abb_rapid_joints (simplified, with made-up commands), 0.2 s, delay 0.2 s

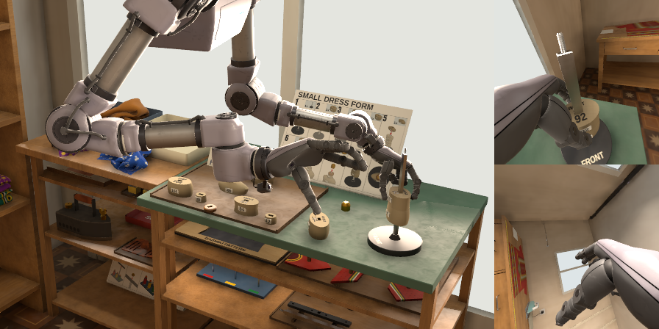R joints -40 14 138 97 17 -132, 381 -298 401, 80 -52 -32, 58 49 65, 96, tips 15 -12 123, 26 105 124, 5 106 125, -16 106 122, -40 102 103. L joints -5 5 89 13 -40 27, 474 269 148, 17 -40 -90, -92 -39 0, 65, tips 15 -7 124, 24 -87 125, 5 -87 125, -11 -40 66, -27 -37 59. Torso joints 711. Base. Camera 526 -1415 896, -26 89 -38, 96 28 2
T_ROB_R: MoveAbsJ [-40.0,14.3,138.1,96.8,17.3,-132.2], v10, fine, tool0;
T_ROB_R: g_MoveTo 96.0;
T_ROB_R: Set_thumb [15.0,-12.1,123.1];
T_ROB_R: Set_index [25.9,105.4,124.4];
T_ROB_R: Set_middle [5.0,106.4,125.3];
T_ROB_R: Set_ring [-16.1,106.2,121.7];
T_ROB_R: Set_little [-39.7,102.0,103.2];
T_ROB_L: MoveAbsJ [-5.4,5.3,89.1,13.3,-40.3,27.5], v10, fine, tool0;
T_ROB_L: g_MoveTo 65.5;
T_ROB_L: Set_thumb [14.7,-6.7,124.5];
T_ROB_L: Set_index [24.2,-87.2,125.3];
T_ROB_L: Set_middle [5.0,-87.0,125.5];
T_ROB_L: Set_ring [-11.3,-39.9,65.8];
T_ROB_L: Set_little [-27.0,-37.4,59.3];
Set_torso [711.4];
Set_base [0.0,0.0,0.0];

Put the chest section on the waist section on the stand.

T_ROB_R: MoveAbsJ [-40.1,14.2,138.1,96.8,17.3,-132.1], v10, fine, tool0;
T_ROB_R: Set_ring [-16.1,106.2,121.8];
T_ROB_L: MoveAbsJ [-11.5,12.4,103.7,16.5,-48.2,32.7], v300, fine, tool0;
T_ROB_L: g_MoveTo 75.2;
T_ROB_L: Set_thumb [14.7,-2.1,124.5];
T_ROB_L: Set_index [24.2,-91.8,125.3];
T_ROB_L: Set_middle [5.0,-92.5,125.5];
T_ROB_L: Set_ring [-11.4,-39.9,65.9];
T_ROB_L: Set_little [-27.0,-37.5,59.5];
Set_base [0.0,0.1,0.0];
